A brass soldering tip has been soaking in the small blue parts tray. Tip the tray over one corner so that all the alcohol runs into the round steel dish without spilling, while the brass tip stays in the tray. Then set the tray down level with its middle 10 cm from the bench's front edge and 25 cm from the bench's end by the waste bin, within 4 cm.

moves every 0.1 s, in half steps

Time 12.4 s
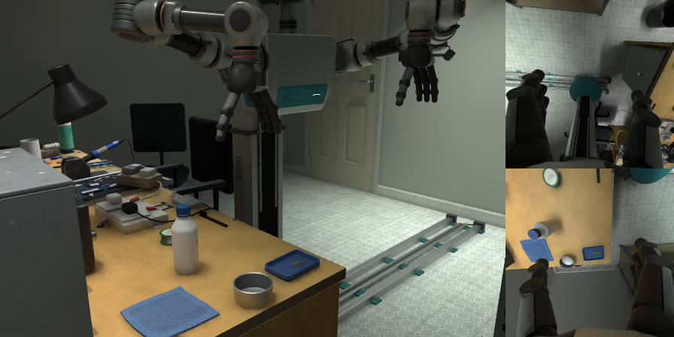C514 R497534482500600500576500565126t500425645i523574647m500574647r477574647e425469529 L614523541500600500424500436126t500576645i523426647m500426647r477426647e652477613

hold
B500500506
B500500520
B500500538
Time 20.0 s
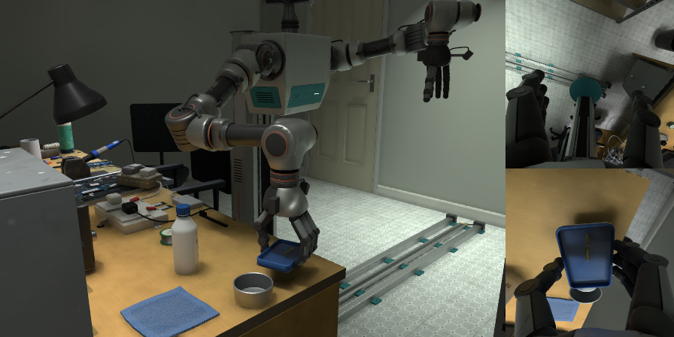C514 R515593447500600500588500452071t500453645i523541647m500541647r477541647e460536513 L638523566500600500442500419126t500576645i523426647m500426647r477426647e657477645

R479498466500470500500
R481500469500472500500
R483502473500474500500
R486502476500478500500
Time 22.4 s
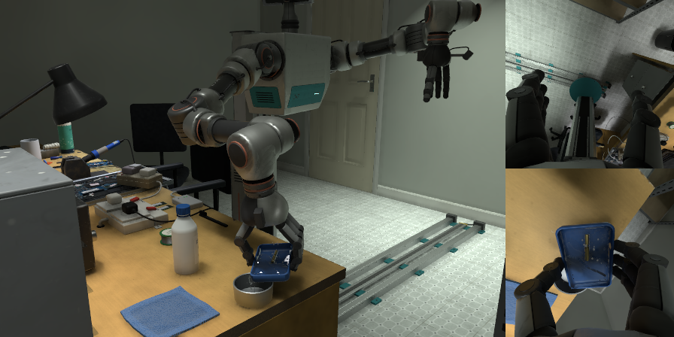C514 R509591438517598511597486480071t500453645i523541647m500541647r477541647e463531509 L638523566500600500442500419126t500576645i523426647m500426647r477426647e657477645

R498498501502500499500
R497498500500500497500
R499498498502500496500
hold
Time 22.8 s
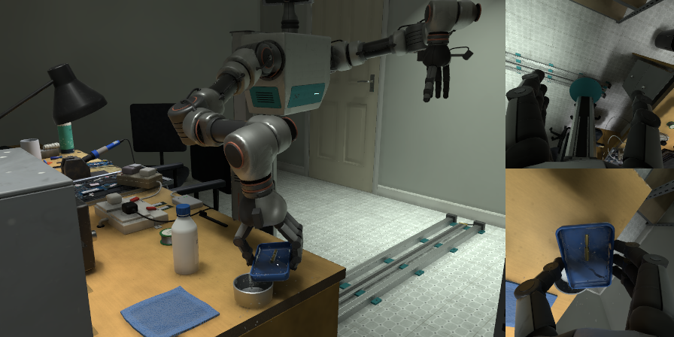C514 R509591438519597512597484480071t500453645i523541647m500541647r477541647e463531509 L638523566500600500442500419126t500576645i523426647m500426647r477426647e657477645

R500500500500500497500
R499498498499500496500
R499498498499500496500
R499498498499500496500
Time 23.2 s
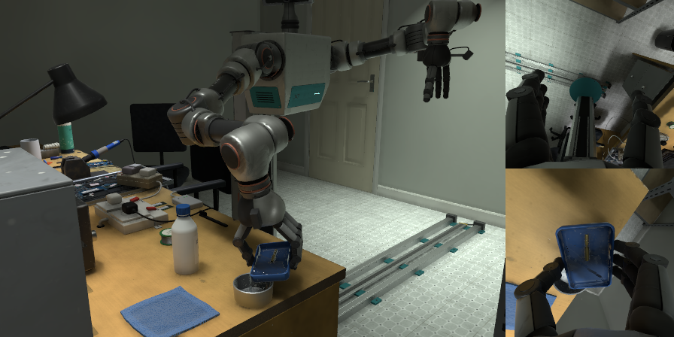C514 R509591437522597512596481480071t500453645i523541647m500541647r477541647e462531509 L638523566500600500442500419126t500576645i523426647m500426647r477426647e657477645

R499498498499500496500
R499498498499502496500
R500498500499502496500
R500498500498500494500
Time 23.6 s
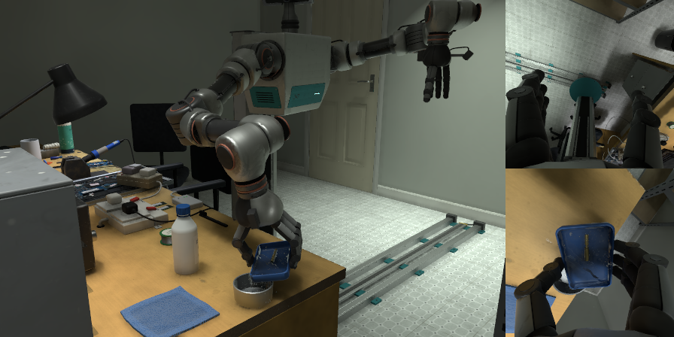C514 R509590437525596512595478479071t500453645i523541647m500541647r477541647e461532510 L638523566500600500442500419126t500576645i523426647m500426647r477426647e657477645

R499498498498500494500
R497498500498500494500
R497498500498500494500
R499498498498500494500
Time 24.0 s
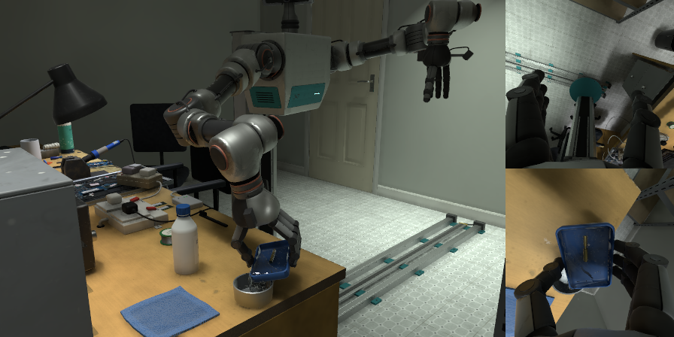C514 R509590437530595510594473480071t500453645i523541647m500541647r477541647e460532511 L638523566500600500442500419126t500576645i523426647m500426647r477426647e657477645

R499498498500500493500
R499498498500502493500
R497498500499502491500
R497496500499500491500
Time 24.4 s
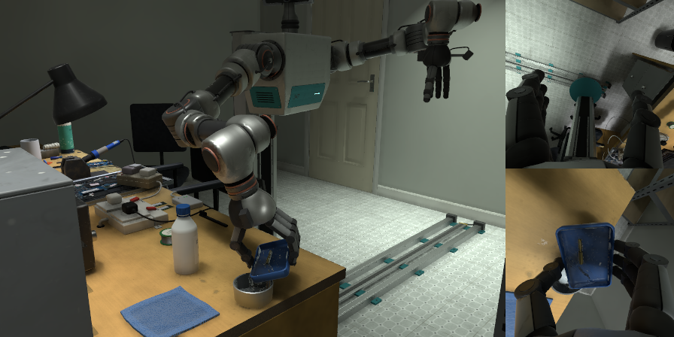C514 R508590437536593509592467479071t500453645i523541647m500541647r477541647e459533512 L638523566500600500442500419126t500576645i523426647m500426647r477426647e657477645

R497496500499500491500
R498496501499500488500
R498498501499500488500
R497496500499502488500
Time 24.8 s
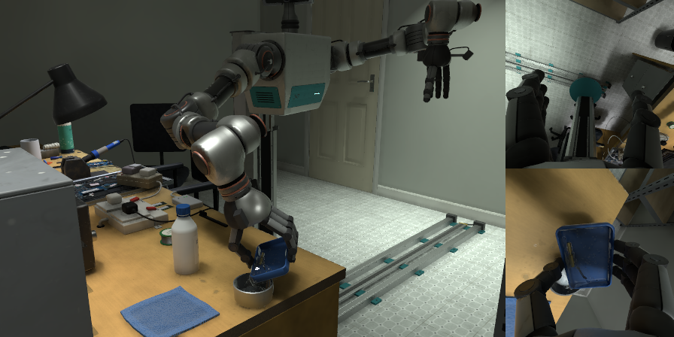C514 R508589437543590508589459479071t500453645i523541647m500541647r477541647e457535513 L638523566500600500442500419126t500576645i523426647m500426647r477426647e657477645

R497494500500502486500
R496494501500500483500
R494494499501500480500
R494494499501500477500
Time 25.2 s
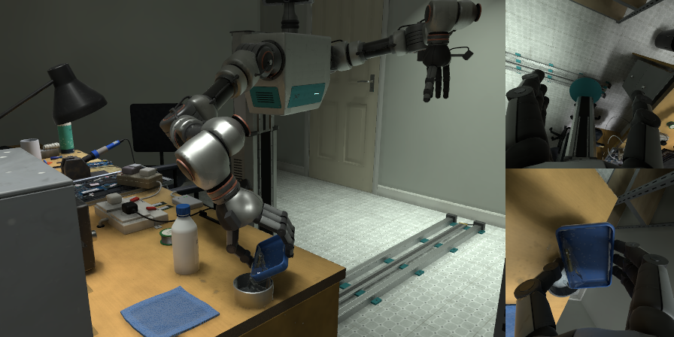C514 R507587436556583508582447478071t500453645i523541647m500541647r477541647e456537515 L638523566500600500442500419126t500576645i523426647m500426647r477426647e657477645

R494494499501502477500
R493494500502502474500
R491492501502500474500
R490492502503500473500
